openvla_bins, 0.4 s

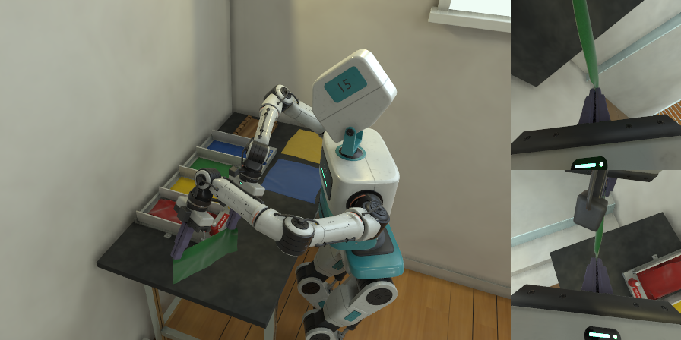R -79 178 1449, -33 90 27, -63 -43 65, 2. L -238 254 1344, -39 88 26, 63 47 -62, 2. Base. Camera 2058, 1 -80 -60

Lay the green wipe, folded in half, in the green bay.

98 136 109 118 153 143 5 84 125 123 125 148 149 0 128 128 128
